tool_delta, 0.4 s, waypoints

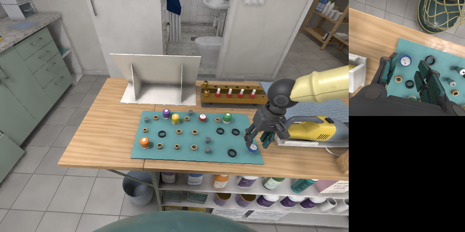R 319 539 391, -1 100 0, -100 -1 5, 52. Base. Camera 623, 0 72 70, 100 0 0

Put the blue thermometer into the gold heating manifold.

R501496538 B500500500
